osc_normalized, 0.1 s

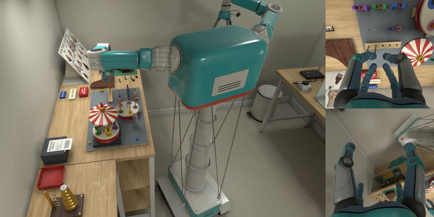R 447 -371 381, 0 0 -100, 0 100 0, 126, tips 0 -73 123, 72 0 123, 0 72 123, -72 0 123. L 499 435 148, -1 0 -100, -89 -45 1, 24, tips 0 18 123, 19 0 123, 0 -19 124, -19 0 123. Base. Camera -811 673 1010, 68 -33 -65, -42 -91 2

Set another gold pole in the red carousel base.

[0.002, 0.000, -0.001, 0.000, 0.000, 0.000, -1.00, 0.000, 0.000, 0.000, 0.000, 0.000, 0.000, 0.000, 0.000, 0.000, 0.000, 0.000, 0.000, 0.018, -0.002, -0.035, -0.005, -0.001, 0.014, 0.62, 0.000, 0.000, 0.000, 0.000, 0.000, 0.000, 0.000, 0.000, 0.000, 0.000, 0.000, 0.000, 0.000, 0.000, 0.000]
